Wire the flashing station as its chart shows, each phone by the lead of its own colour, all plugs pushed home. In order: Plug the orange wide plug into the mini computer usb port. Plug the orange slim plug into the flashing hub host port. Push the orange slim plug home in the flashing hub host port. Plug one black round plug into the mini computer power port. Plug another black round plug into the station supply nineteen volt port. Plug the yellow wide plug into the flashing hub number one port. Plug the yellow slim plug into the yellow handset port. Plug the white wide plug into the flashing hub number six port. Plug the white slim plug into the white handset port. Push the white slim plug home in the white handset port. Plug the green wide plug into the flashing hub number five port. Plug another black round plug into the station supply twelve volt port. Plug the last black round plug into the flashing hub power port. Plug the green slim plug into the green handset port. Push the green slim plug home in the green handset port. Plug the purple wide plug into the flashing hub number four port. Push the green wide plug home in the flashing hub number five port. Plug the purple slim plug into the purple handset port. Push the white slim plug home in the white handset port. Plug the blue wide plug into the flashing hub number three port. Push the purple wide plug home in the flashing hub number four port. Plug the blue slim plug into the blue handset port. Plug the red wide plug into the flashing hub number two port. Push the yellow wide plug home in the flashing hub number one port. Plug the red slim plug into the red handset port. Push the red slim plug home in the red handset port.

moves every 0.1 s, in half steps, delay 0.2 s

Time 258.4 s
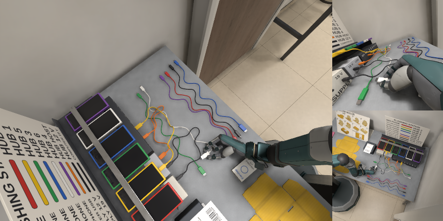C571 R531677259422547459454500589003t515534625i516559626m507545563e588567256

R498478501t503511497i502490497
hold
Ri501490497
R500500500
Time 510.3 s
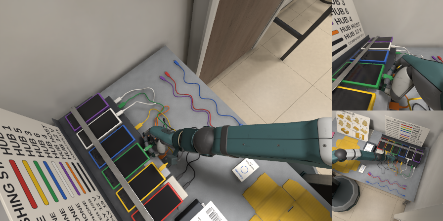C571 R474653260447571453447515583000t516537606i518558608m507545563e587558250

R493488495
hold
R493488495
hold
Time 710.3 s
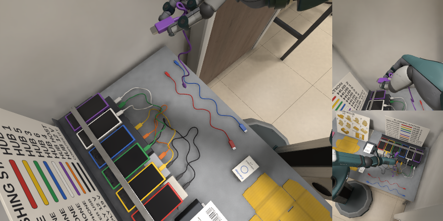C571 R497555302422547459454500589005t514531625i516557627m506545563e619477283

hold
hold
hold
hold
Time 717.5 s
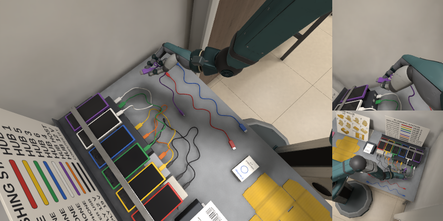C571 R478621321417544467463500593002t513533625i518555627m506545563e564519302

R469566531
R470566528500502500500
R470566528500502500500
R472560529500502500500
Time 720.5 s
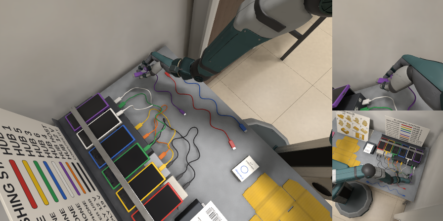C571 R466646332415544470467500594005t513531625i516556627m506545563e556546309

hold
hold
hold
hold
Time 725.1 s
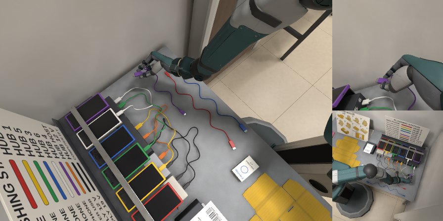C571 R466646333416544469466500594005t513531625i516556627m506545563e553544311

R500498500
R498500501500500500500
hold
hold
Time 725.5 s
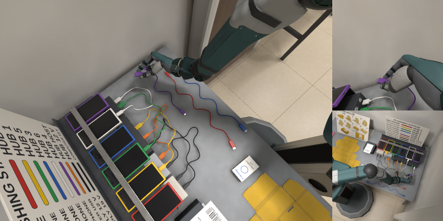C571 R466646333415544469466500594005t513531625i516556627m506545563e553544311

hold
hold
hold
hold
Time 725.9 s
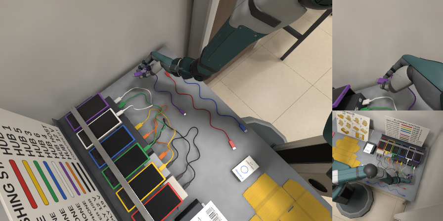C571 R466646333416544469466500594005t513531625i516556627m506545563e553544311

hold
R522480479501498497500
R542458456503494496500t503515497i502486496
R556444444503492496500t503516496i502485495
R555446442503492496500t503518495i503482494
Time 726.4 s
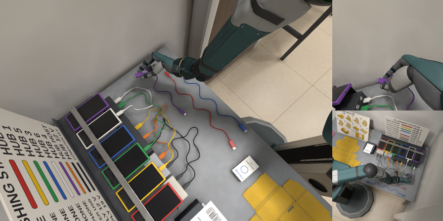C571 R469644330416545468465500594005t513531625i516556627m506545563e553542310

R553448443502492495500t504519494i504480493
R552448442502492495500t504521493i504479492
R553446439502490495500t504523493i503477491
R551450443501492497500t505523492i499477490
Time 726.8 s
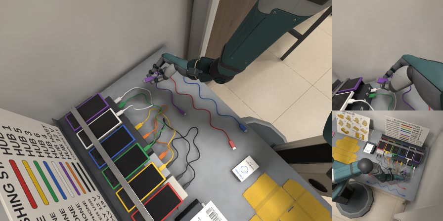C571 R480633319420548465460500592003t512532625i519557627m506545563e557527306

R533468461501494497500
hold
Rt509519494i502480492
Rt509514497i502486495m500500499
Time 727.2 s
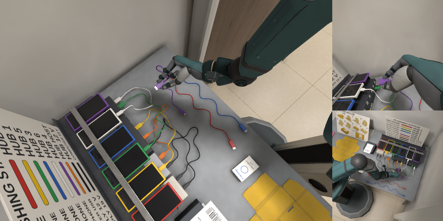C571 R489625310423550462456500590001t507534624i517554626m506545563e562515301

Rt509513498i501487496
Rt509513497
hold
B503500500
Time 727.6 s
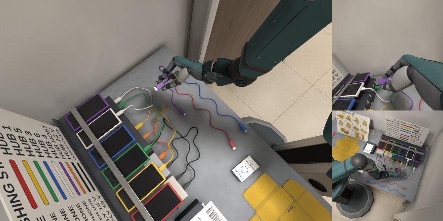C571 R488625310423550461455500589003t508532625i518555627m506545562e562515300

B514500500
B530500500
B544500500
B554500499
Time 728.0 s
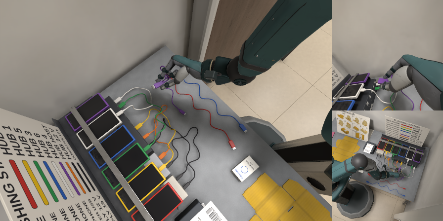C571 R487624312423550461455500589004t511531625i516556627m506545562e561515302

B557500499
B554500499
B544500500
B531500500
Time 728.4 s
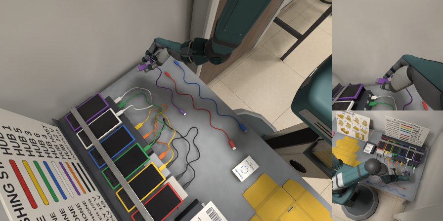C571 R472625329423550461455500589004t511531625i516556627m506545562e548515318

hold
hold
hold
hold
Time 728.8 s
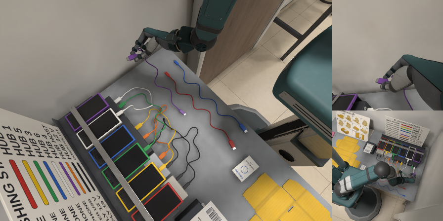C571 R465625338423550461455500589004t511531625i516556627m506545562e539515328

hold
hold
hold
R499532489501498497500
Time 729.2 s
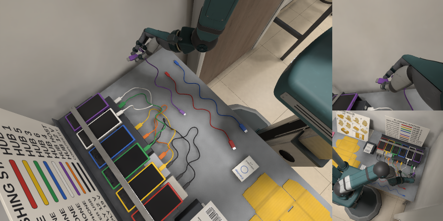C571 R465625337423550461455500589004t511531625i516556627m506545562e539515328

R494568481501496493500
R493586474500494491500
R494584473501494493500
R496582472501494493500t504517495i502483494m500500501
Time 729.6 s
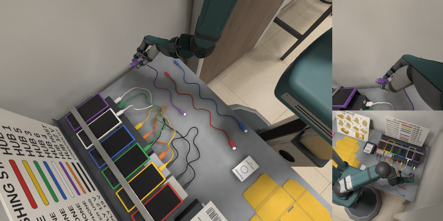C571 R465634334425553460453501588004t511531625i516556627m506545562e536520327

R494582472501494493500t505519495i503481494
R489574467501492493500t505517496i503484495
R485564465500492496500t505519495i503482494
R482550460501492497500t505522494i502481493
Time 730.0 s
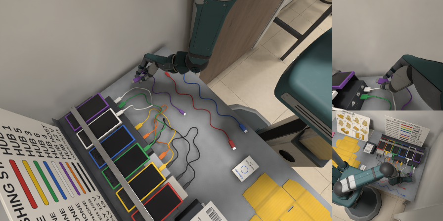C571 R464651328430556456449504586004t511531625i516556627m506545563e530534325

R479540457499490498500t506524493i503479492
R478534455500490500500t506526492i504478491
R478532455500490500500t505521494i503484494
R480528459500492500500t505519495i502485495
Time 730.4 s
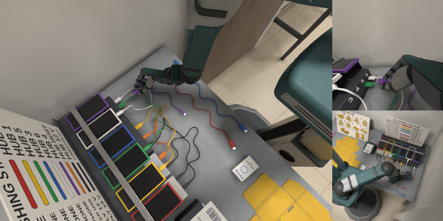C571 R460661320434558452444505583005t511530626i516554626m506545563e526544321

R479524466500494500500t505516496i501487496
R482518471500494500500
R485516476
R484512479500496500500i502486496
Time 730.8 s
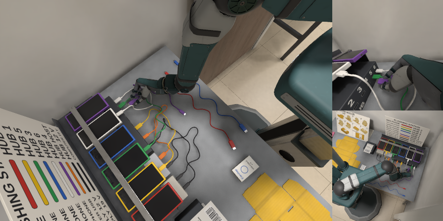C571 R455667312437558448439505579005t511531626i516555627m506545563e525551316

R485512481500496500500
hold
R498502496
hold
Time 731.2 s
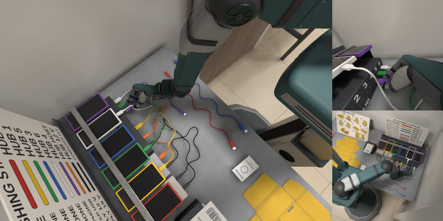C571 R452670307438558447437505578005t511530626i516555627m506545563e524554314

hold
hold
hold
hold
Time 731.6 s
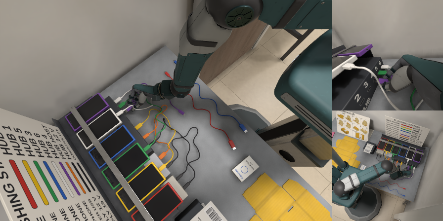C571 R452670307438558446437505578005t511530626i516555627m506545563e524555313

hold
hold
hold
hold
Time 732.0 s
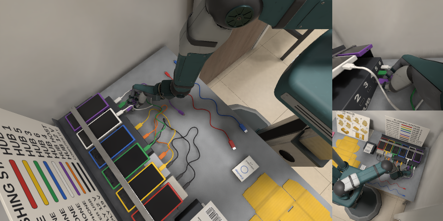C571 R452670307438558446437505578005t511530626i516555627m506545563e524555313

hold
hold
hold
hold
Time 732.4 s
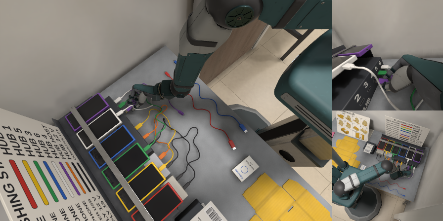C571 R452670307438558446437505578005t511530626i516555627m506545563e524555313

hold
hold
hold
hold
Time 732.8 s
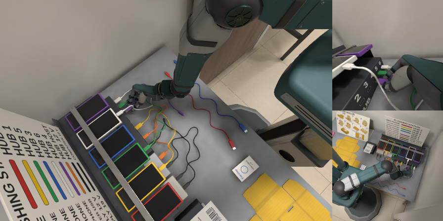C571 R452670307438558446437505578005t511530626i516555627m506545563e524555313

hold
hold
hold
hold
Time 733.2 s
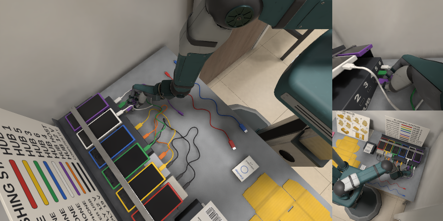C571 R452670307438558446437505578005t511530626i516555627m506545563e524555313

hold
hold
hold
hold
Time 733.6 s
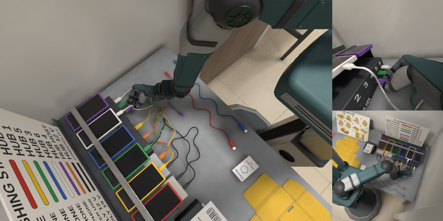C571 R452670307438558446437505578005t511530626i516555627m506545563e524555313

R497498499500500496500
R495498498502498492500
R493496499503498489500
R495496498503498489500
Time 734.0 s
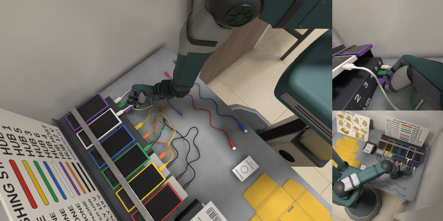C571 R452669307439559446437506578005t511530626i516555627m506545563e524554313

R495496498503498489500
R495496498503498489500
R493496499503498489500
R495498498503498489500
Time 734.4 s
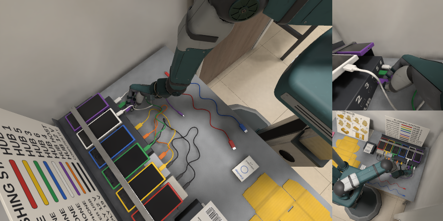C571 R451669307444564447436509577005t511530626i516555627m506545563e524551313

R496498500
hold
hold
hold
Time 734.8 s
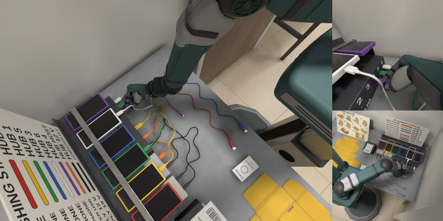C571 R450669307449568447436511576005t511530626i516555627m506545563e525549313

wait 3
R500502500
R498504501
R498506501
hold
R498502501
R497500499
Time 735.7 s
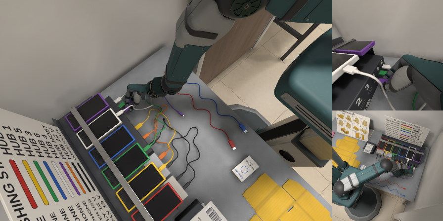C571 R450670307450568447436511576005t511530626i516555627m506545563e525549313

R496500497
hold
R498500496500500500500
Rt505518495i503484495
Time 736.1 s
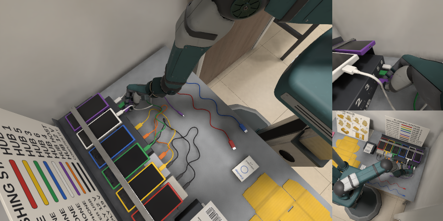C571 R449670307450568447436512576005t511530626i516555627m506545563e525550313

R496500497t505517496i503485495
Rt505519495i503483494
Rt505521494i502482493
Rt506524493i502481493
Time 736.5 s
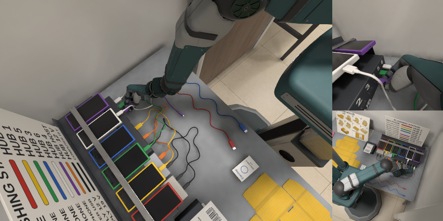C571 R449670307450568447436512576005t511531626i516555627m506545563e525550313

Rt506526492i503480492
Rt507528491i504478491
hold
hold
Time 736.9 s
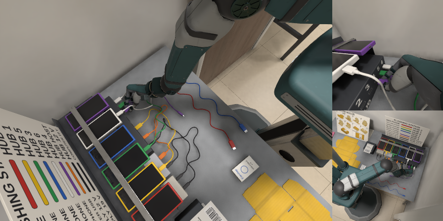C571 R449670307450568447436512576004t509530626i520552626m506545563e525550313

hold
hold
R500500500499500503500t510524493i503481492
R502502499497502506500t510523494i503482493
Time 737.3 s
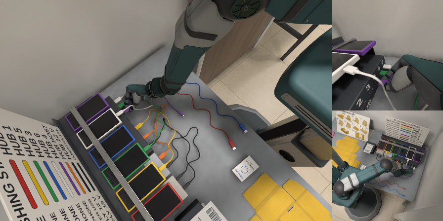C571 R449670306450568447436512576003t506530625i516553626m506545563e525550313

R503502501495504507500t510522494i502483493
R503502501495504507500t510520495i500484494
R503500501496504509500t509517495i496485494
R505500502496504509500t509511498i491491497
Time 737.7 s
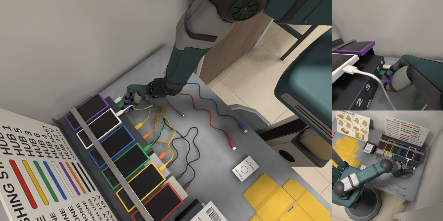C571 R449670307447566446436511576001t507533625i523553626m506545563e524551313

R504500503t510508499i495491497
Rt510511498m500499502
Rm500499503
hold
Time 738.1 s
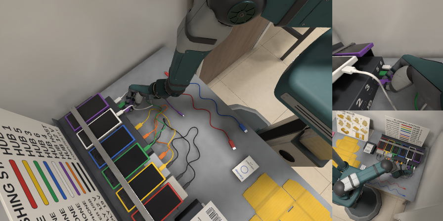C571 R450670307442561446438510578004t508531625i516555627m506545563e524553313

hold
hold
hold
hold
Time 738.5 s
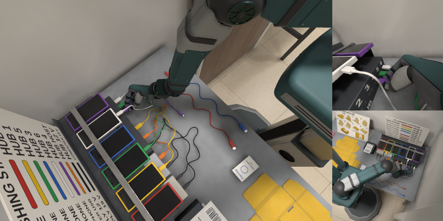C571 R450670307442561446438510578004t512531626i517556627m506544565e524553313

R503502501
hold
R500504500
hold
R499500498
R498498496
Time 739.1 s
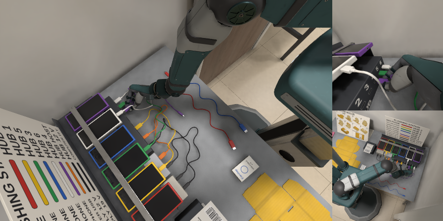C571 R450670307442561446438510578004t512531626i517556627m506544565e524553313

hold
R498500496500500500500
Rt504514497m500500501
Rt504513497
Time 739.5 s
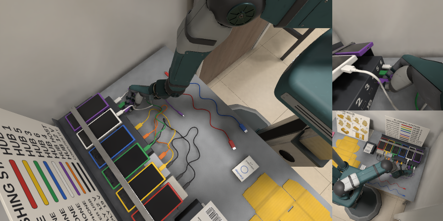C571 R450670307442561446438510578004t512531626i517556627m506544565e524553313

Rt504514497i501487496
Rt504515497m500500499
Rt504516496i502485495
Rt505518496i503484495m500501498
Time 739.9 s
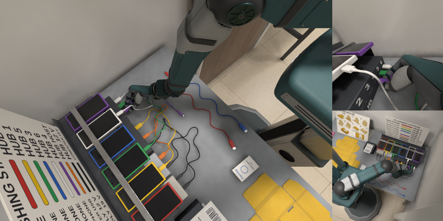C571 R450670306443561446438510577004t512531626i516556627m506544566e524553313

Rt505519495i503483494
Rm500501499
Rt505518495m500500499
hold
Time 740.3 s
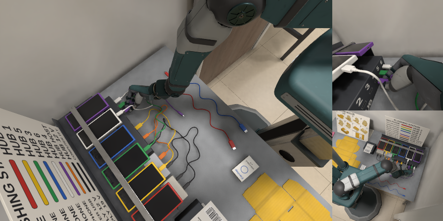C571 R450670306443561446438510577004t511531626i517556627m506545564e524553313

hold
hold
R496498497
hold
R498498496
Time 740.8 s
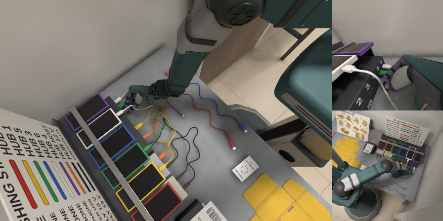C571 R450670306443561446438510577004t511531626i516556627m506545563e524553313

R497498495
hold
R497500495
R497500495500498500500
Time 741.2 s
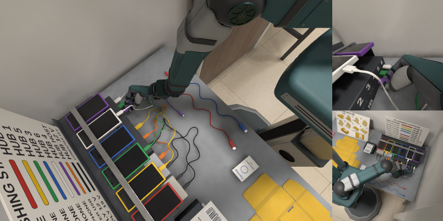C571 R449670306443561446437510577004t511531626i516556627m506545563e524553313

hold
R495500496
hold
hold
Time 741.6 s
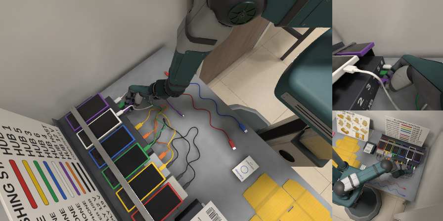C571 R450670306443561446437510577004t511532626i516557627m506545563e524553312

hold
hold
hold
hold
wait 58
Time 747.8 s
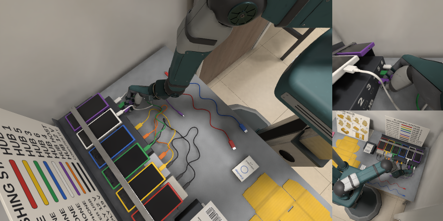C571 R449670306443561446437510577004t511532626i516556627m506545563e524553312

hold
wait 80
R497502495
Rt505519494i503480493
R499500494t505520494
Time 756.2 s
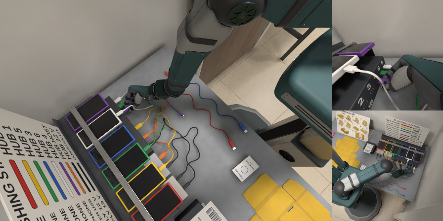C571 R449670306443561446437510577004t511532626i516557627m506545563e524553312

Rt506520494
R497502495
hold
hold
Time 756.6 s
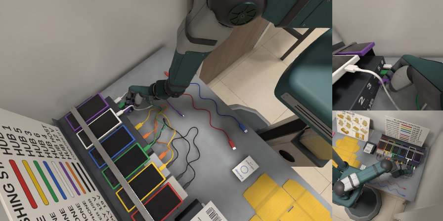C571 R450670306443561445437510577004t510532625i516556627m506545563e524553312

R496500493
hold
hold
hold
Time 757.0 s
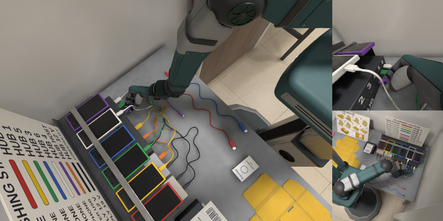C571 R450670305443561445437510577004t510532625i516556627m506545563e524553312

hold
hold
hold
hold
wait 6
